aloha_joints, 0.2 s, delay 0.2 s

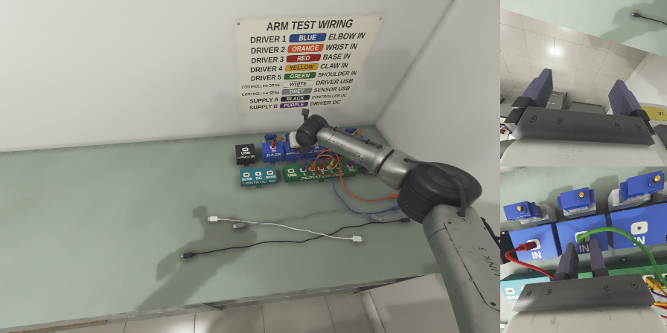R joints 80 33 -93 61 69 -56 40, 742 -291 907, 47 -3 -88, -6 -100 0, 22. L joints 159 76 -126 128 121 -106 52, 311 366 1219, 0 0 -100, 0 -100 0, 94. Torso joints 329. Base. Head -10 52. Camera 234 -13 1472, 61 -11 -79, -17 -98 0
[2.771, 1.327, -2.193, 2.240, 2.120, -1.846, 0.904, 1.00, 1.396, 0.573, -1.629, 1.064, 1.202, -0.970, 0.690, 0.23, 0.329, 0.000, 0.000, 0.000, -0.174, 0.906]

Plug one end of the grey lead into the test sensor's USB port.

[2.769, 1.331, -2.195, 2.244, 2.114, -1.844, 0.904, 1.00, 1.439, 0.672, -1.592, 1.303, 1.266, -1.113, 0.895, 0.29, 0.331, 0.000, 0.000, 0.000, -0.173, 0.906]
